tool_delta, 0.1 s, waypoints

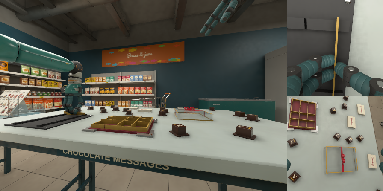R 257 -259 351, -47 79 40, 20 -34 92, 126, tips 0 -74 146, 12 73 147, -12 73 147. L -369 85 511, -1 100 0, 21 0 98, 0, tips 0 7 144, 12 -7 145, -12 -7 146. Base. Head 20 0. Camera 109, 0 0 100, 100 0 0

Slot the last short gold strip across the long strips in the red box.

R489488512500500499482t500511500i500489500m500489500 L499500482500500501500t500479488i500517492m500517491 E500497
